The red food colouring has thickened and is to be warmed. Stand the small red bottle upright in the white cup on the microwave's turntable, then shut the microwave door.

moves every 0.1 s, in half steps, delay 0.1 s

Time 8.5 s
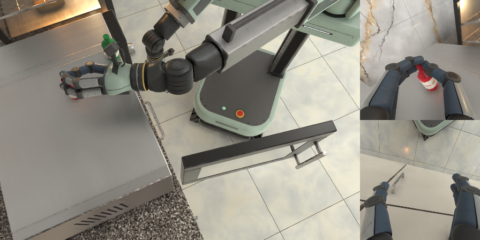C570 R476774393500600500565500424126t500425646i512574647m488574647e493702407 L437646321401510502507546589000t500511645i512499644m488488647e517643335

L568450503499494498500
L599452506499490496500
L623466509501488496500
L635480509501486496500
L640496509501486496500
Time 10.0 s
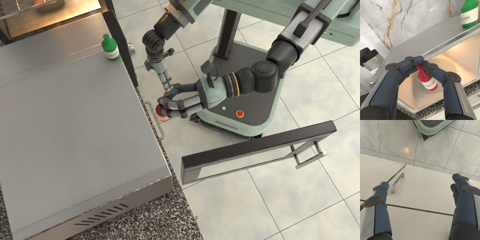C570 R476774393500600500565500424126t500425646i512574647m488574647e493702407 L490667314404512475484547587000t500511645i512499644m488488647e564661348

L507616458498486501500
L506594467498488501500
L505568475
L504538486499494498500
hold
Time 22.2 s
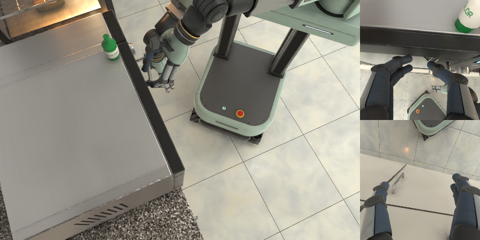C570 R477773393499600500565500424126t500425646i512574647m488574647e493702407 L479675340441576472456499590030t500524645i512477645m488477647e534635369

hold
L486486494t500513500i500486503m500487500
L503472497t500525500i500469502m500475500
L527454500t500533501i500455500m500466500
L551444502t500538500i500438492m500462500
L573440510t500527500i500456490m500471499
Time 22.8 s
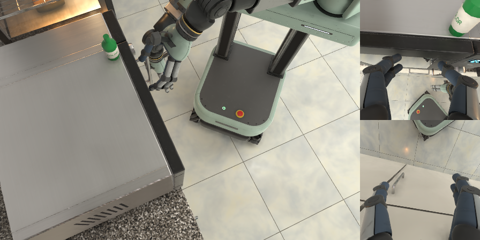C570 R476774393500600500565500424126t500425646i512574647m488574647e493702407 L480670340440575473458499591089t500552647i512444649m488449648e536633369

R502496499 L581436518i500488497
L580438518t500507499i500508504
R500498500 L571444517t500504499i500511505
L555456514t500501500i500507503
L539466510
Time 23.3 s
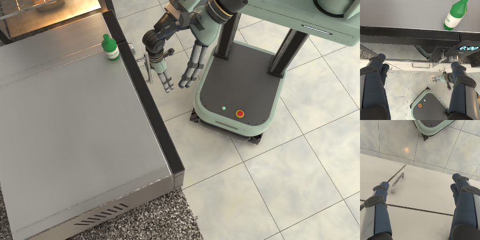C570 R476774393500600500565500424126t500425646i512574647m488574647e493702407 L496658343439575473459499591126t500576645i512424646m488426647e550623372

hold
L509490501
hold
hold
L502498499
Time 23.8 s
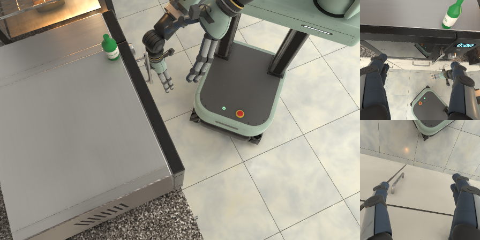C570 R476774393500600500565500424126t500425646i512574647m488574647e493702407 L499655344440575473459499591126t500575646i512426646m488426647e555620374

hold
hold
hold
hold
hold
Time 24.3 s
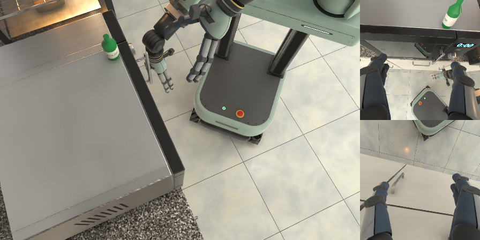C570 R476774393500600500565500424126t500425646i512574647m488574647e493702407 L500655345440575473459499591126t500575646i512426646m488426647e555620374

done
